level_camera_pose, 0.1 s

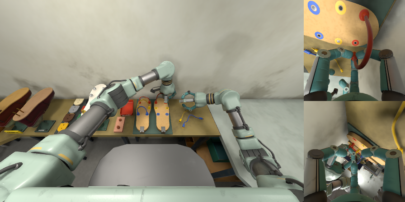R 186 489 422, -78 52 34, -25 24 -94, 37, tips 0 -27 133, 23 13 132, -23 13 132. L 106 511 461, 14 99 4, -69 7 72, 8, tips 0 12 131, 11 -6 132, -9 -5 132. Base. Head 0 49. Camera 581, 0 75 66, 100 0 0
R546622356422552534475524406037t500500500i500500500m500500500 L526628365514599504431507572008t500500500i500500500m500500500 B500500500 E500500

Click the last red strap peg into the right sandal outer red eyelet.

L524630366499600503431497572000t500487491i479511481m521511480
